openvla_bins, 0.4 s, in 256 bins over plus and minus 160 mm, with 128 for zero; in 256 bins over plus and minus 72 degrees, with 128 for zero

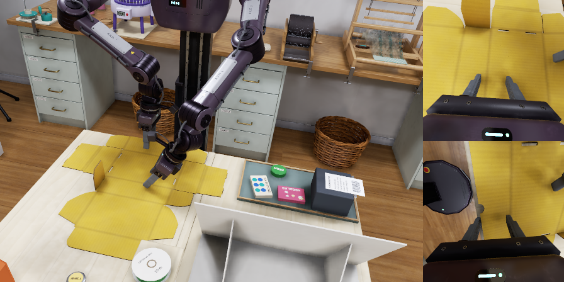R -223 1 1326, -10 88 46, -17 44 -88, 56. L -194 117 1178, -61 58 54, 20 -55 81, 56. Base. Camera 804, 8 -82 -57

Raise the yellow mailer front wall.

126 115 94 128 128 128 129 128 128 128 128 128 128 131 128 128 128
